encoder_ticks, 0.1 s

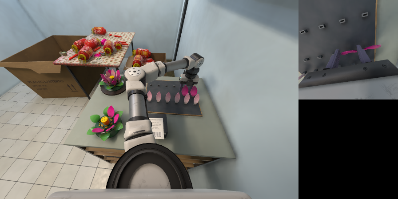R joints -15 94 92 83 86 89 117, 766 -259 60, 0 0 -100, -9 -100 0, 52. Torso joints 582. Base. Head 0 50. Camera 247 0 569, 64 0 -77, 0 -100 0
1873,3119,3089,2993,3022,3059,3384,52,582,0,0,2048,2048,2618

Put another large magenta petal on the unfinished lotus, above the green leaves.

1873,3119,3089,2993,3022,3059,3384,46,582,0,0,2048,2048,2618
